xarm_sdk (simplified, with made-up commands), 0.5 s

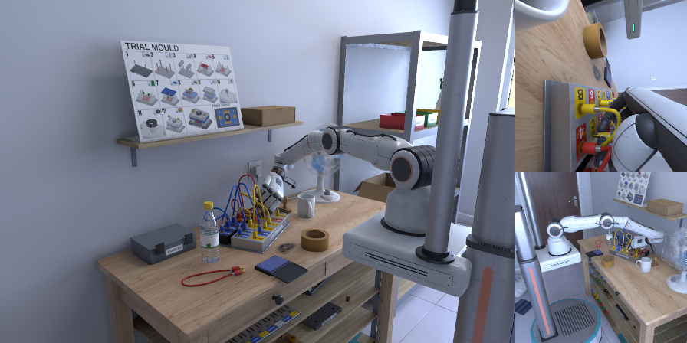R 716 -46 54, 34 59 -73, -83 56 7, 0, tips 18 53 155, 27 81 160, 9 64 89, -14 61 79, -31 59 72. Base. Camera -319 1084 641, 66 -71 -25, -74 -68 0
arm.set_servo_cartesian([716.4, -45.9, 54.0, 174.6, 42.5, -127.6])
arm.set_gripper_position(0)
arm.move_thumb(18.4, 52.9, 155.5)
arm.move_index(26.7, 80.7, 159.7)
arm.move_middle(9.0, 64.4, 88.9)
arm.move_ring(-14.4, 61.0, 79.5)
arm.move_little(-31.3, 59.2, 71.8)
base.move(0.0, 0.0, 0.0)

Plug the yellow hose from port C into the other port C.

arm.set_servo_cartesian([715.2, -53.9, 48.4, 174.1, 42.7, -128.3])
arm.move_thumb(26.9, 73.3, 144.5)
arm.move_index(30.6, 56.2, 144.7)
arm.move_middle(9.0, 64.3, 89.0)
arm.move_ring(-14.4, 60.9, 78.8)
arm.move_little(-30.6, 59.2, 72.0)
